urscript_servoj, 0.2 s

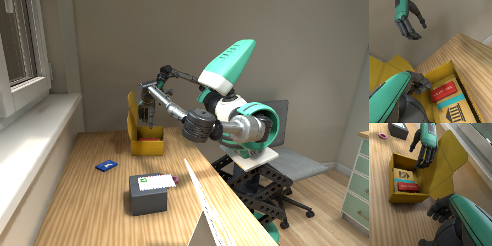R joints 87 112 -43 120 127 -74 -25, 405 -369 179, -1 0 -100, 77 64 -1, 47, tips 15 16 124, 21 78 125, 4 78 126, -12 78 122, -27 80 110. L joints 119 18 -79 90 111 -69 -20, 488 -113 144, -1 1 -100, 5 100 1, 78, tips 15 -1 125, 21 -93 125, 4 -93 125, -13 -94 122, -28 -94 107. Torso joints 96. Base. Camera 654 950 495, -29 -90 -31, -95 30 5
servoj([1.5145, 1.9622, -0.7419, 2.0959, 2.2124, -1.2958, -0.4315]) # right
rq_move(131) # right
set_thumb([0.015, 0.016, 0.124]) # right
set_index([0.021, 0.078, 0.125]) # right
set_middle([0.004, 0.078, 0.126]) # right
set_ring([-0.012, 0.078, 0.122]) # right
set_little([-0.027, 0.080, 0.110]) # right
servoj([2.0712, 0.3190, -1.3822, 1.5653, 1.9389, -1.2033, -0.3532]) # left
rq_move(48) # left
set_thumb([0.015, -0.001, 0.125]) # left
set_index([0.021, -0.093, 0.125]) # left
set_middle([0.004, -0.093, 0.125]) # left
set_ring([-0.013, -0.094, 0.122]) # left
set_little([-0.028, -0.094, 0.107]) # left
set_torso([0.096])
set_base([0.000, 0.000, 0.0000])

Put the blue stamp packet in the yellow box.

servoj([1.5154, 1.9628, -0.7400, 2.0960, 2.2125, -1.2973, -0.4310]) # right
rq_move(132) # right
set_index([0.021, 0.077, 0.126]) # right
servoj([2.0849, 0.5012, -1.3867, 1.7074, 1.9210, -1.1950, -0.2618]) # left
rq_move(46) # left
set_little([-0.028, -0.095, 0.107]) # left
